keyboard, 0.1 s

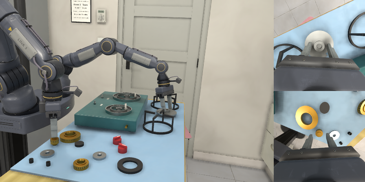R -285 349 737, 0 100 0, 34 0 -94, 46. L 182 366 1117, 18 97 -15, -64 0 -77, 54. Base. Camera 1274, 1 24 97, 100 -5 0

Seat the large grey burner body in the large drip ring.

L> f1
